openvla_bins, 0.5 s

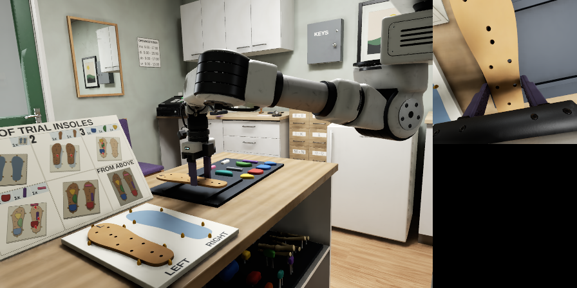R -48 107 920, 5 98 17, 56 -17 81, 60. Base. Camera 327, -5 -98 -18

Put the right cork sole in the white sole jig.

127 130 43 128 134 128 110 128 128 128
